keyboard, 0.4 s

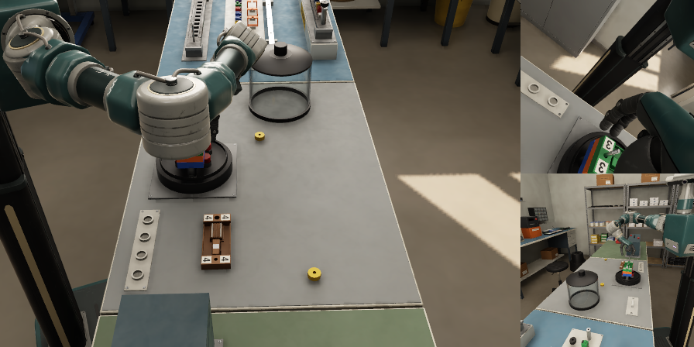R -138 666 910, 0 100 0, -100 0 -3, 53, tips 15 13 125, 24 81 126, 7 81 126, -10 40 66, -21 39 60. Base. Camera 832, 0 65 76, 100 0 0

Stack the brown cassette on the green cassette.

> d29 f77 s101 z18 thumb 0 -3 0 index 0 3 0 middle 0 2 0
